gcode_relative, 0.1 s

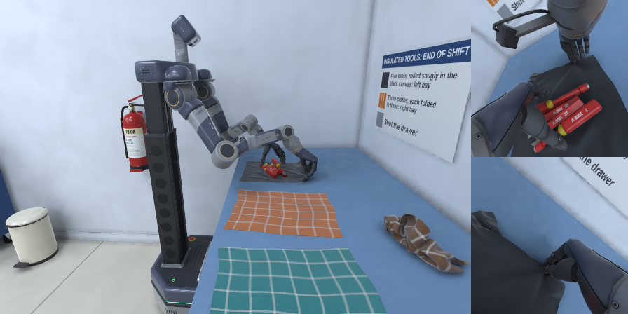R 620 -92 845, 2 7 -100, 100 6 2, 0, tips 16 48 124, 23 56 127, 4 48 126, -12 47 122, -28 49 110. L 460 -9 869, 2 -7 -100, -95 -32 0, 96, tips 16 12 123, 21 -106 124, 4 -106 125, -13 -107 121, -27 -101 104. Base. Camera 420 -1226 1282, -12 95 -30, 99 11 -4

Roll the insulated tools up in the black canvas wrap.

G4 P0
